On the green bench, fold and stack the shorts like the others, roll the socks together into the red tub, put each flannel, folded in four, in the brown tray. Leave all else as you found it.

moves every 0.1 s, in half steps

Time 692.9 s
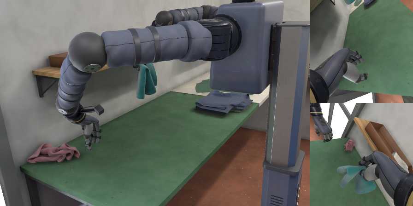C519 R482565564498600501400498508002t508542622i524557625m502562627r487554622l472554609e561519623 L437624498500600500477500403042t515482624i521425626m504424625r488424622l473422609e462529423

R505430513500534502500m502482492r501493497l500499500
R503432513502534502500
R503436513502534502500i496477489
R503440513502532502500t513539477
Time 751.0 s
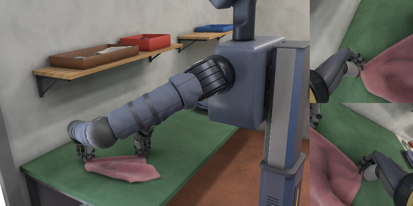C519 R476661538499600500475499597000t515546620i523559625m504558624r487554622l472556609e537601571 L422661532500600501512501401000t514451619i525443624m504442624r488446622l473444610e460591443

Rm501488495 Lt506472482m501512495l500502500
Rt506531481i496474488m501487494r500498500l500499500 Lm501513495r500502500
R500510502t506531481i498473488l500499500 Li494522490l500502500
Lt506471481
R500506502 L497508497m501513494r500501500
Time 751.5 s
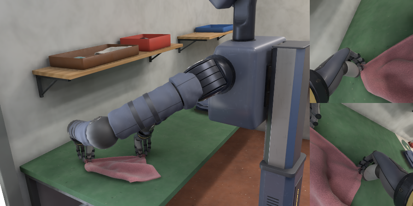C519 R476660538499600500475500597000t515546621i522559626m505558625r487551622l472553609e537600571 L422661532500600501512501401000t514452620i524444625m504443625r488448622l473447610e460591443

R502492500t506532480m500487494l500499500 L497494495t507470481i495523489m501513494
R502478500i497473487 L499478496r500501500
R506466501500498500500m500486494r500499500 L503464497l500501500
R510462502500496500500i497472487 L507460497498498500500t507469480m502514494r500501500
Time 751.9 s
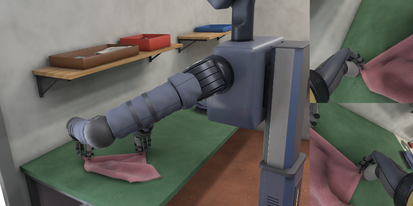C519 R476657538500600500475500597000t515546621i522559626m504557625r487551622l472553609e537599573 L422658532500600500512500401000t514451620i523444625m503443625r488449622l473447610e459588441

R511462505 L509460498i496524488
R511464507498496498500t506533480l500499500 L509462498500498500500
R512464509498492498500m502486493r500499500 L511462496500494500500
R516462512500488500500t507533479i497471486e504474538 L515460495500490500500
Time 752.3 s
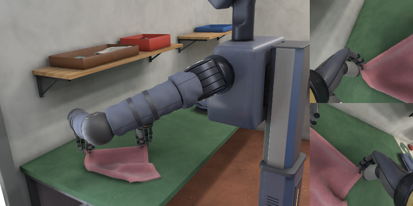C519 R479648539500600499470501595000t515546621i522559627m503557626r487550622l472552609e537596578 L424648531500600499514499401000t514451620i523444625m504443625r488450622l473448610e459584437

R522462519500486500500t506533479l500499500e506472544 L523460497500490500500
R527462525500484498500 L529460498500490500500
R530462529500484498500 L533460499500490500500
R531460534500484500500e516458557 L537460498500488500500
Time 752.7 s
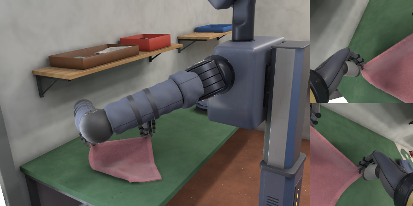C519 R484639544501600500460500592000t516546621i523559627m505557626r487549622l472551609e540592587 L430639531500600500522500402000t514451620i523444625m504443625r488450622l473448610e459580433

R533462536500482500500e515434563 L542460497500488500500
R531462538500482500500e515420561 L543462499500488500500
R530464540500480498500e521410562 L543464499500484500500
R530466541500478498500e532424560 L545464502500482500500
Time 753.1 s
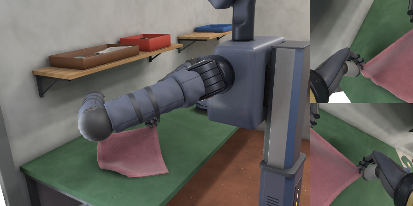C519 R490630552500600500447500585000t516546621i523559627m505557626r487549622l472551609e543577600 L439631530500600500531500405000t514451620i523444625m504443625r488450622l473448610e460577429

R531466544500476498500e544446559 L549466503498482500500
R531468546498476500500e555464557 L551466503498482500500
R531470546500476500500t505533479e558466554 L552470504500482500500
R529474543500478500500e560470550 L551472503500482500500
